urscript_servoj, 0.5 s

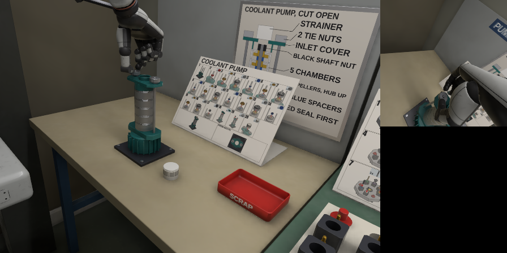R joints 17 -10 120 20 53 -76, 533 -33 253, 0 -1 -100, 90 43 0, 14, tips 24 41 155, 25 92 157, 9 61 105, -14 57 94, -31 55 84. Torso joints 437. Base. Camera 46 -711 457, 68 61 -41, 69 -72 7
servoj([0.2909, -0.1714, 2.1022, 0.3526, 0.9218, -1.3190])
rq_move(229)
set_thumb([0.024, 0.041, 0.155])
set_index([0.025, 0.092, 0.157])
set_middle([0.009, 0.061, 0.105])
set_ring([-0.014, 0.057, 0.094])
set_little([-0.031, 0.055, 0.084])
set_torso([0.437])
set_base([0.000, 0.000, 0.0000])

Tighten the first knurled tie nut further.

servoj([0.2910, -0.1684, 2.1010, 0.3539, 0.9207, -1.3163])
rq_move(237)
set_thumb([0.024, 0.041, 0.154])
set_index([0.026, 0.084, 0.157])
set_middle([0.008, 0.062, 0.104])
set_little([-0.030, 0.055, 0.085])
